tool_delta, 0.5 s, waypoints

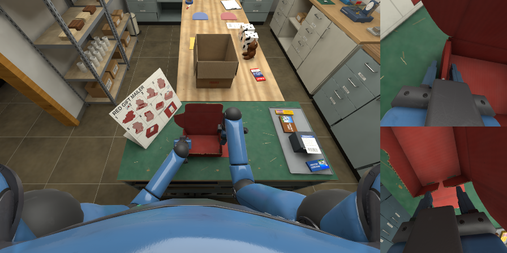R 188 754 395, -1 100 1, 14 -1 99, 61. L -38 816 413, 2 76 65, 100 -2 -1, 34. Base. Head 0 58. Camera 849, 0 85 53, 100 0 0

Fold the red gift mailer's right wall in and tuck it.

R440505504505503591485 L496498509502503500466 B500500500
